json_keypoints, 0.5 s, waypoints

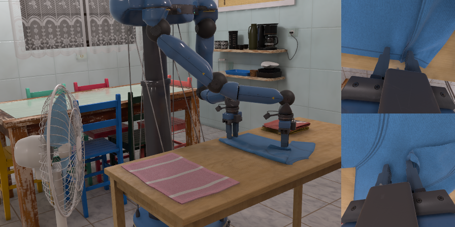R 603 26 803, 0 0 -100, 22 -98 0, 34. L 320 55 805, 0 0 -100, -33 -94 0, 34. Base. Camera 1145 -1603 1348, -58 79 -22, 81 58 -4
{"right": {"points": [603.0, 25.8, 923.1, 596.9, 51.8, 803.1, 608.4, -0.5, 803.1]}, "left": {"points": [320.3, 54.7, 924.9, 311.4, 29.1, 804.9, 329.4, 80.2, 804.9]}, "base": [0.0, 0.0, 0.000]}

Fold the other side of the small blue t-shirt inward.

{"right": {"points": [598.9, 46.0, 932.3, 593.2, 72.2, 812.3, 603.8, 19.7, 812.3]}, "left": {"points": [328.4, 78.3, 933.9, 319.5, 52.9, 813.8, 337.6, 104.0, 813.9]}, "base": [0.0, -0.1, 0.000]}
